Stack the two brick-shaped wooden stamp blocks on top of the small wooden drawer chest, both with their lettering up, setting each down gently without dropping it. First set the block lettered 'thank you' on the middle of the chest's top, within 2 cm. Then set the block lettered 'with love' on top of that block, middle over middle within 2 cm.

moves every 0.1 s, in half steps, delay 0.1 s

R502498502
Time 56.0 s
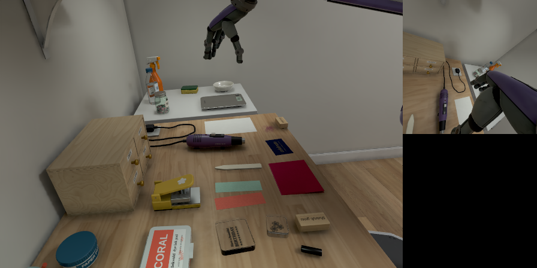C528 R513533420500600500427500568093t515490622i521603619m504605623r487605619l472601598e560489399

R501502494t500504500i500497501m500496500r500496500l500498501
R499508480t500507500i500494502m500493500r500493500l500495503
R496518454500504500500t500510500i500491503m500490500r500490500l500493504
R490530427502510498500t500511500i500490503m500489500r500489500l500494503
R489540405504516497500t500505500i500498500m500498500r500495500
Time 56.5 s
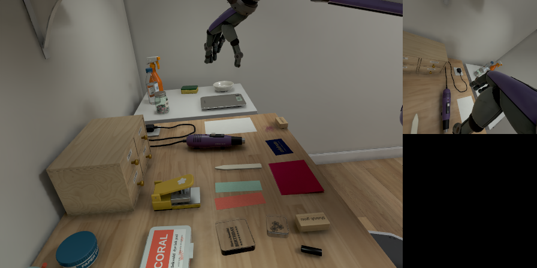C528 R512536414500600500428500569083t515498622i521596621m504597623r488597620l472596601e559491396

R490544394503520496500t501519500i500491502m500494500r500495500l500496502
R499550389503524496500t500501500i500498500m500498500r500499500l500498501
R512554392503524494500t500503500i500497501m500498500r500498500l500497501
R527556398503524494500t500514498i499491501m500494500
R539558402503524494500t500497500i499500500m500499500
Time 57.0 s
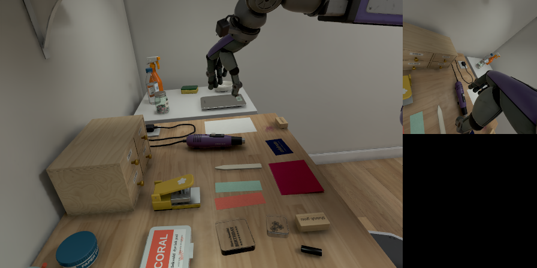C528 R511546391504600503440500580068t515508622i521590623m504591623r488591620l472592603e554500373

R552560408503526494500t500505500i500496501m500497500
R559562413503526494500t500489500i501505499m500502500l501500500
R568562418501526492500l501499500
R572562422501524492500
R575562426501524492500
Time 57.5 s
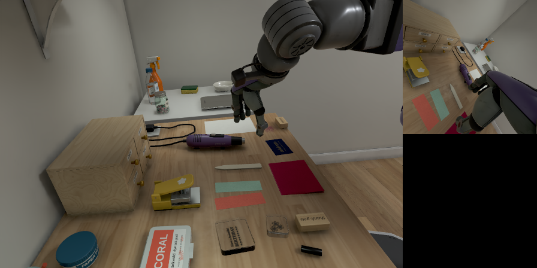C528 R525563367510599505460499591068t515507622i521589623m504590623r488591620l473590604e557512351

R575562428501524492500l500499501
R575564429501526490500
R574566432499526490500
R572570434499524490500l500502499
R571574440499520492500
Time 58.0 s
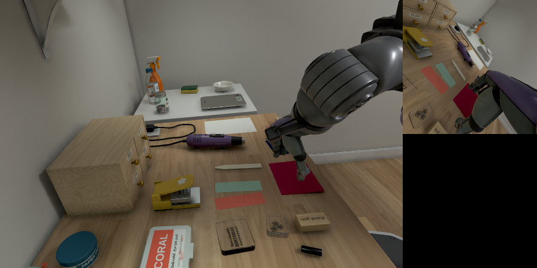C528 R543578350517598505479499598070t515505622i521590623m504590623r488591620l473589604e565524335

R558574454499514494500
R542572470497508496500
R526560486497504496500
R515542494
R508522499
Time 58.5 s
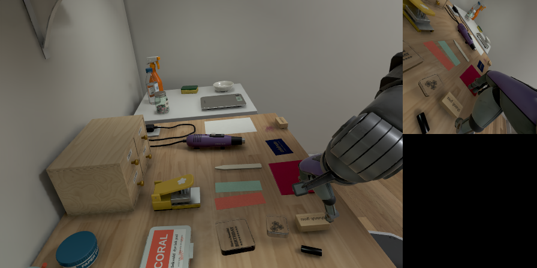C528 R554595341520598503488499599070t515505622i521590623m504590623r488591620l473591604e571538327

hold
hold
hold
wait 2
R501498504
hold
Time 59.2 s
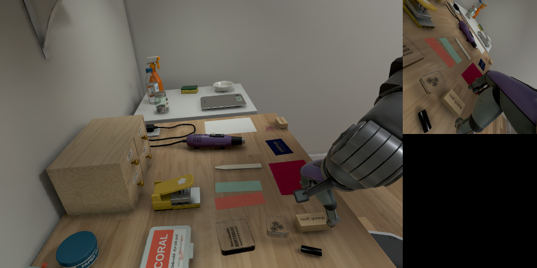C528 R554597341521598503488500599070t515505622i521590623m504590623r488591620l473591604e571540326

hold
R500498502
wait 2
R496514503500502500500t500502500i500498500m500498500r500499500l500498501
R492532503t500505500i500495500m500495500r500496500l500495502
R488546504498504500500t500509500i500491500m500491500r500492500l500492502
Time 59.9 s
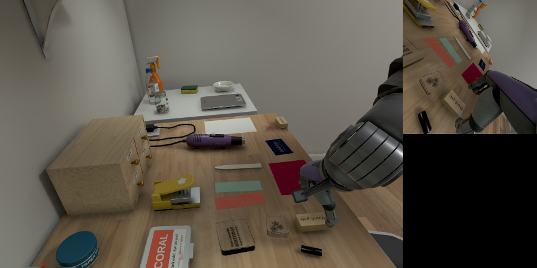C528 R554598341521598503489500599068t515506622i521589623m504589623r488590620l473590604e571541327

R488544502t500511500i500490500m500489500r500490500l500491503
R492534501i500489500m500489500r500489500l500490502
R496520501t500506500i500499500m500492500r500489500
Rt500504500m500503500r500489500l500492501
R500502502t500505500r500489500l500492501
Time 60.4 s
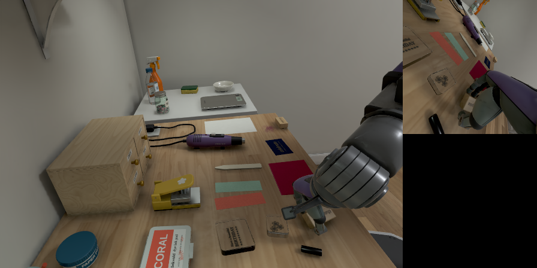C528 R552607341521598502490500599044t515518622i521578623m504576623r488576620l473577607e568548327

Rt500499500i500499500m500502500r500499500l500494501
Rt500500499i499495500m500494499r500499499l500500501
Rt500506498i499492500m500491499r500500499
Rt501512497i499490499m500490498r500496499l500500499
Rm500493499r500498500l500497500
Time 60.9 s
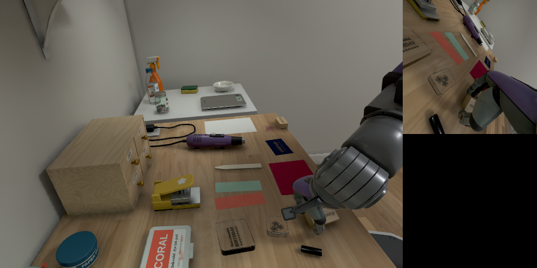C528 R552607341521598502490500599038t516521621i521574623m504574622r487572619l472573608e568549327

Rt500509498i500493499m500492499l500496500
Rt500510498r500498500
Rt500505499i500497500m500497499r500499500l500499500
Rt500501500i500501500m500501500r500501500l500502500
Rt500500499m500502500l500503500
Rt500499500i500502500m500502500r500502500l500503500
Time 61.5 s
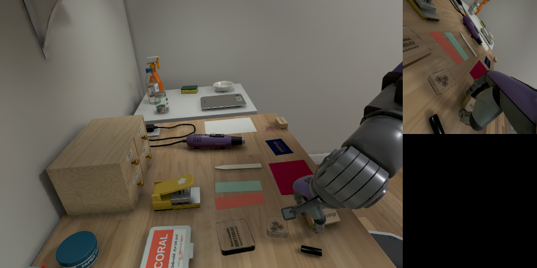C528 R552607341521598502490500599035t516522621i521572623m504573623r487571620l472570608e568549327

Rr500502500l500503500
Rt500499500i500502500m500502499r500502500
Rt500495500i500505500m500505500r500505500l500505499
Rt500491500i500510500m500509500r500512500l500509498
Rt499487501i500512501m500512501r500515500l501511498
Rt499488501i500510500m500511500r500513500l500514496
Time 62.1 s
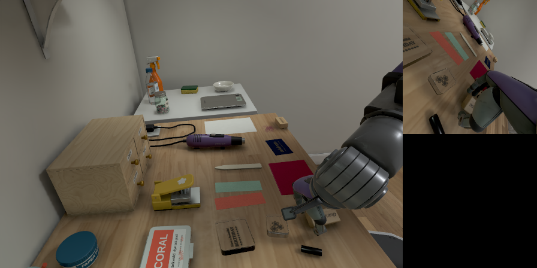C528 R552607341521598502490500599050t516515621i521580623m504581623r487580620l472579607e568549327

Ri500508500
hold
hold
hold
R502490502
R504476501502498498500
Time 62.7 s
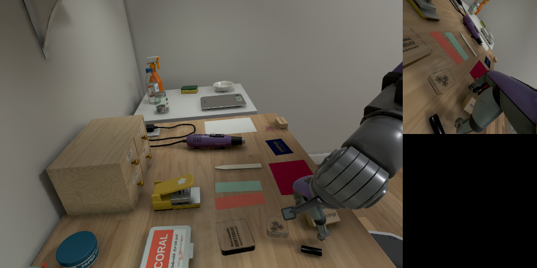C528 R552607341521598502490500599069t515505622i521590623m504590623r487590620l472591604e568549327

R510466503503492492500
R517462504506482485500
R523466507508476481500
R523472507509474479500
R519484508508480483500
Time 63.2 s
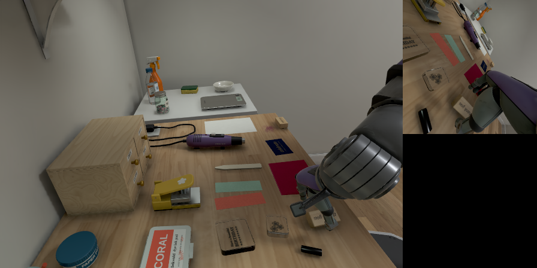C528 R554601342527596506483499598069t515505622i521590623m504590623r487590620l472591604e570544326

R511492505507488489500
hold
hold
hold
R499496510
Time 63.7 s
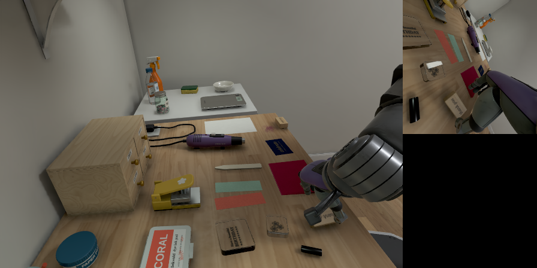C528 R557598343535593514471496596069t515505622i521590623m504590623r487590620l472591604e571544325

R500496516
R499506524498500500500
R498518529
R497520525
R498516516
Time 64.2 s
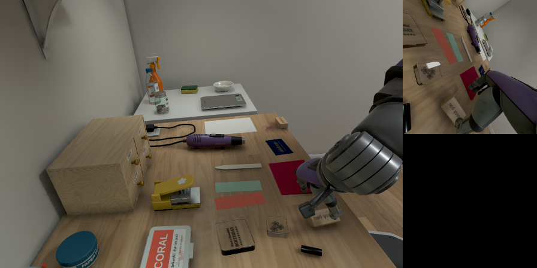C528 R557600347535593513471497596069t515505622i521590623m504590623r487590620l472591604e571544328

R498512514
R497512521
R495506525
R495502527
R495498527
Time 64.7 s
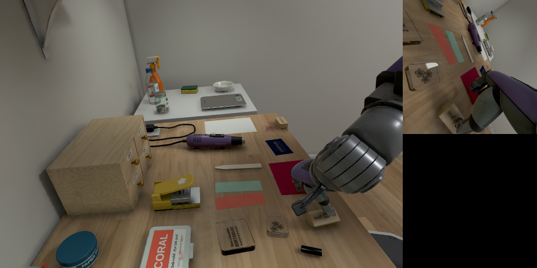C528 R556603352535593514471497596069t515505622i521590623m504590623r487590620l472591604e570547332

R495498527
R497494521
R499488510
R501486496
R505488479
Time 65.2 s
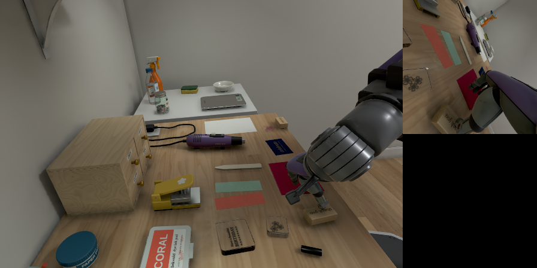C528 R555601356535593513471497596070t515505622i521590623m504590623r487590620l472591604e570546336

R509492460
R511494448
R510496454
R506498469
R502500486
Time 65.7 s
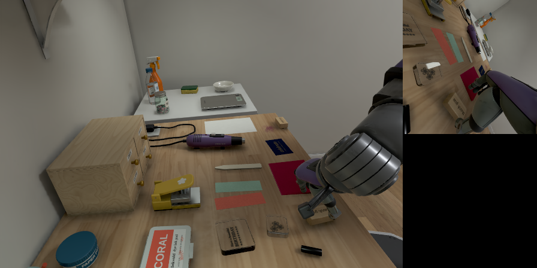C528 R557600347535593514471497596070t515505622i521590623m504590623r487590620l472591604e571545328

R501500496
hold
hold
R500512502t500503500i500497500m500496500r500497500l500497501
R502524502t500507500i500493500m500493500r500494500l500494502
R502534502t500510500i500490500m500490500r500491500l500491503
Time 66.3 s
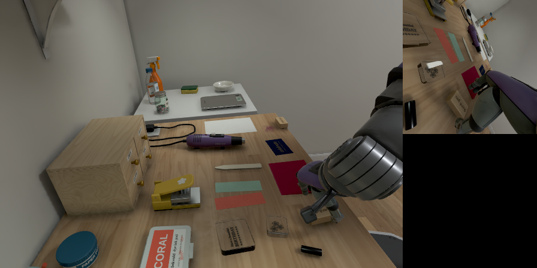C528 R557600345535593514471497596069t515505622i521589623m504589623r487590620l472590604e571545327

R504534501t500510500i500489500m500489500r500489500l500491502
R502524502498502500500t500508500i500489500m500488500r500489500l500490502
R502516502t500505500i500489500m500488500r500488500l500490502
Rt500505500i500489500m500489500r500488500l500492501
Rt500505500i500496500m500496500r500494500l500492500
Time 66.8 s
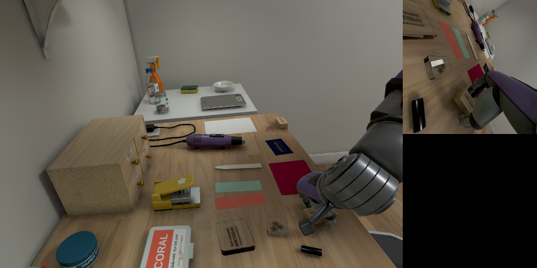C528 R558607345535593513472497596040t515518622i521573623m504572623r487574620l472576607e571551327

Rt500507500i500496500m500496500r500495500l500495500
Rt500508500i500497500l500496500
Rt500501500
Rt500505498r500496500l500496500
Rt501511497i500495499m501497499
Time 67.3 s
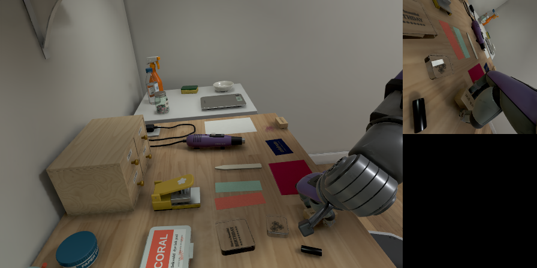C528 R558608345535593513472498596029t515523623i521568623m504567623r487566620l472568608e571551327

Rt501516495i500493498
Rm500497498r501496499
R502492502t501517495i500490498m500494498l500497500
R502478502t501516496r501495499
R500452502500498500500t500515496r500496499
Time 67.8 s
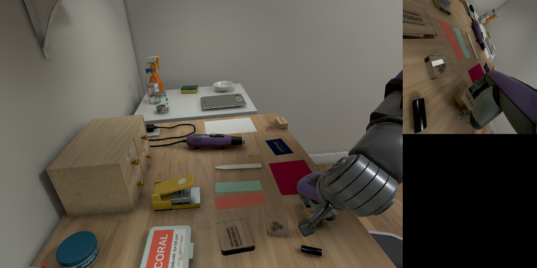C528 R558607345535593513472498596027t516524622i521567623m504566623r487564620l472564608e571551327

R496420503t500516496
R485400506500492500500
R467394512500486500500
R444404521502476500500
R421416529502470500500
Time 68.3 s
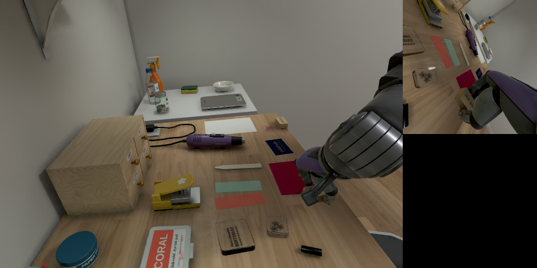C528 R555589346534593514467498594027t516523622i521566623m504565623r487563620l472562608e570536328

R406432535502466500500
R398442536500466500500
R394450538500464500500
R392456538500464502500
R390460541502464502500
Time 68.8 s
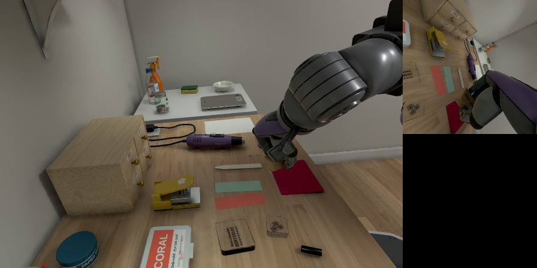C528 R536574353531593522447498584027t516523622i521566623m504565623r487563620l472562608e559523333

R390464541500464502500t499517495i500491498m500496499
R390466541500464502500
R390466541500464502500
R388468541500464502500
R390470539500464502500
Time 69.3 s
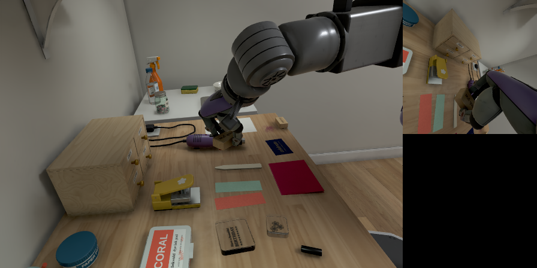C528 R509565362524593530424498566027t516523622i521566623m504565623r487563620l472562608e543516342

R388470539501464504500
R388472541501464504500
R388476541500464502500
R386478541500464502500
R386482541500464502500
